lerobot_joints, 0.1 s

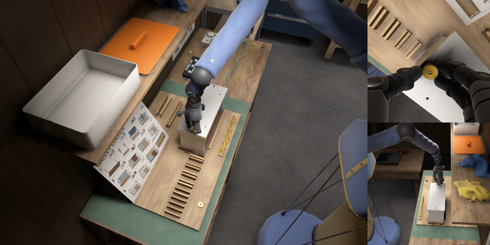R joints 118 20 -144 101 -43 19 -135, 795 -166 234, 0 0 -100, 51 -86 0, 20, tips 0 -22 177, 15 21 178, -15 20 178. Torso joints 899. Base. Camera 660 635 1332, 14 -59 -79, -98 -21 -1
{"j1.pos": 118.4, "j2.pos": 19.8, "j3.pos": -144.1, "j4.pos": 100.8, "j5.pos": -43.1, "j6.pos": 18.5, "j7.pos": -134.7, "grip.pos": 13, "thumb_x.pos": 0.0, "thumb_y.pos": -21.7, "thumb_z.pos": 176.7, "index_x.pos": 15.2, "index_y.pos": 21.2, "index_z.pos": 178.4, "middle_x.pos": -15.2, "middle_y.pos": 20.5, "middle_z.pos": 178.2, "t1.pos": 899.0, "forward.pos": 0.0, "left.pos": 0.0, "turn_left.pos": 0.0}

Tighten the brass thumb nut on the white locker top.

{"j1.pos": 116.1, "j2.pos": 22.3, "j3.pos": -139.5, "j4.pos": 100.2, "j5.pos": -48.1, "j6.pos": 17.1, "j7.pos": -122.9, "grip.pos": 2, "thumb_x.pos": 0.0, "thumb_y.pos": -19.7, "thumb_z.pos": 176.7, "index_x.pos": 15.2, "index_y.pos": 15.2, "index_z.pos": 178.4, "middle_x.pos": -15.2, "middle_y.pos": 15.5, "middle_z.pos": 178.2, "t1.pos": 898.7, "forward.pos": 0.0, "left.pos": 0.1, "turn_left.pos": 0.0}
